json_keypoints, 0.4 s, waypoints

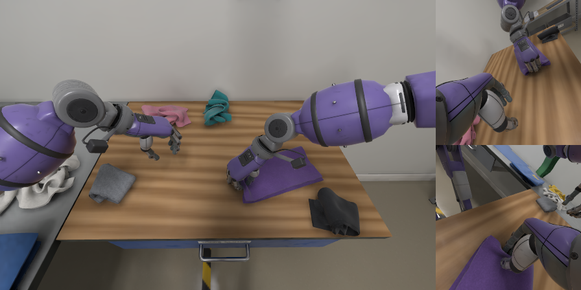R 417 -78 817, 4 -10 -99, -30 95 -11, 11, tips 15 31 124, 21 57 126, 4 57 126, -12 55 122. L 458 146 922, 0 0 -100, -51 86 0, 35, tips 15 -22 124, 21 -72 125, 4 -71 126, -12 -72 122. Base. Head 0 50. Camera 165 0 1303, 64 0 -77, 0 -100 0
{"right": {"points": [412.4, -65.2, 936.3, 421.3, -92.3, 818.7, 412.0, -62.9, 815.3], "thumb": [15.0, 30.9, 124.3], "index": [21.1, 56.9, 126.1], "middle": [4.1, 56.8, 125.9], "ring": [-12.4, 55.3, 121.9]}, "left": {"points": [457.6, 145.6, 1042.0, 443.9, 169.1, 922.0, 471.6, 121.9, 922.0], "thumb": [14.9, -21.7, 124.3], "index": [21.3, -71.5, 125.4], "middle": [4.2, -71.3, 125.7], "ring": [-12.3, -71.6, 122.0]}, "base": [0.0, 0.0, 0.000], "head": [-0.001, 0.871]}

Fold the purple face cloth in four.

{"right": {"points": [414.0, -69.7, 934.6, 421.2, -91.5, 816.4, 415.2, -72.5, 814.2], "thumb": [15.0, 33.3, 124.6], "index": [21.1, 49.9, 125.0], "middle": [3.9, 48.4, 125.5], "ring": [-12.4, 48.0, 121.9]}, "left": {"points": [457.8, 145.5, 1042.0, 444.0, 169.1, 921.9, 471.8, 121.8, 922.0], "thumb": [14.9, -21.8, 124.3], "index": [21.2, -71.9, 125.6], "middle": [4.2, -71.4, 125.7]}, "head": [-0.002, 0.868]}
